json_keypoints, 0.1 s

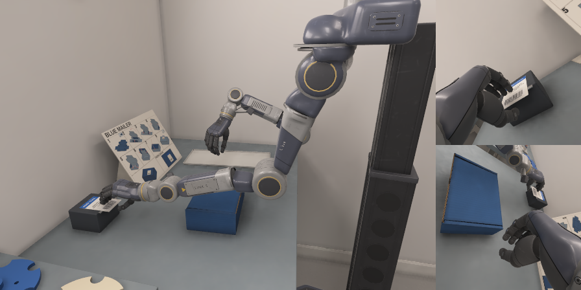R 480 -78 964, 4 -1 -100, 28 96 0, 15, tips 15 32 125, 21 62 125, 4 62 125, -12 63 122, -28 65 109. L 692 310 886, 63 13 -77, -75 -15 -64, 34, tips 15 -22 124, 21 -71 125, 4 -71 125, -13 -72 122, -27 -74 109. Base. Camera 12 894 1388, 41 -84 -35, -90 -43 -3
{"right": {"points": [475.4, -77.7, 1083.6, 474.9, -95.4, 963.6, 484.6, -61.4, 963.7], "thumb": [15.2, 32.1, 124.6], "index": [20.6, 62.4, 125.1], "middle": [4.0, 62.3, 125.2], "ring": [-12.5, 62.6, 121.8], "little": [-27.8, 65.0, 109.1]}, "left": {"points": [616.9, 294.6, 977.7, 672.3, 306.4, 868.5, 712.7, 314.6, 903.2], "thumb": [14.9, -22.3, 124.1], "index": [20.7, -70.9, 125.0], "middle": [4.0, -71.2, 125.2], "ring": [-12.8, -72.1, 122.0], "little": [-27.5, -74.0, 109.3]}, "base": [0.0, 0.0, 0.000]}

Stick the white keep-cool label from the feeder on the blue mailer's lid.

{"right": {"points": [475.4, -77.8, 1083.5, 474.7, -95.6, 963.5, 484.5, -61.4, 963.6], "thumb": [15.3, 31.8, 124.7], "index": [20.5, 62.5, 125.1], "middle": [4.0, 62.5, 125.3], "little": [-27.8, 65.8, 109.0]}, "left": {"points": [618.8, 295.5, 975.9, 673.9, 307.3, 866.5, 714.5, 315.7, 901.3], "thumb": [15.3, -22.8, 123.8], "index": [20.7, -71.1, 125.0], "middle": [4.0, -71.0, 125.0], "ring": [-12.8, -72.0, 122.1], "little": [-27.4, -74.4, 109.5]}, "base": [-0.1, 0.1, 0.000]}
